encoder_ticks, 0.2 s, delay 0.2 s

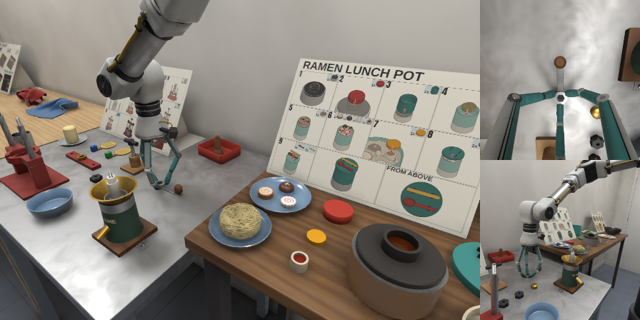R joints 83 -4 -128 84 85 -52 -59, 490 132 14, 0 0 -100, -87 49 0, 22, tips 0 -16 200, 16 9 200, -15 9 199. Torso joints 485. Camera 84 -437 441, 72 51 -47, 58 -81 0
2988,2004,594,3001,3018,1453,1379,22,0,-16,200,16,9,200,-15,9,199,485

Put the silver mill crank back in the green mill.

2995,2008,597,3011,3019,1450,1383,6,0,4,192,-9,-6,189,9,-5,189,485
